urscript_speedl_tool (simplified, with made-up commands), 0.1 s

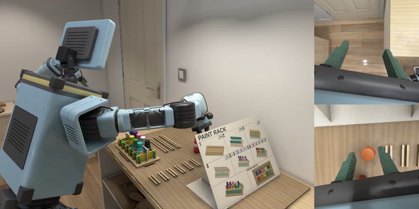R 246 526 1001, 28 91 -30, -73 -1 -69, 46. L -490 312 1454, 38 82 43, 38 29 -88, 70. Base. Camera 651, 0 30 95, 100 1 0

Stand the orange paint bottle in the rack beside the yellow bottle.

right: speedl(in_tool([-0.017, -0.006, 0.046, 0.00, 0.00, 0.00]), a=5)
right: rq_move(149)
left: speedl(in_tool([0.000, 0.000, 0.000, 0.00, 0.00, 0.00]), a=5)
left: rq_move(92)
set_base([0.000, 0.000, 0.00])
